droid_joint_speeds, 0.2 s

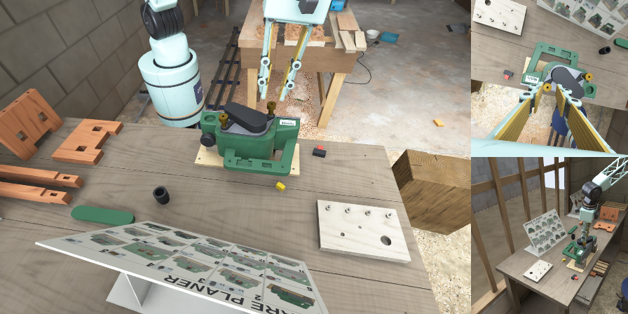R joints 41 24 99 -11 58 -131, 538 -508 246, -12 -11 -99, -99 -11 13, 35. Torso joints 18. Camera 535 -1018 582, -13 62 -77, 99 16 -4

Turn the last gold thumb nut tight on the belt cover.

[0.19, 0.00, 0.03, 0.46, -0.08, -1.55, 0.80, 0.000]
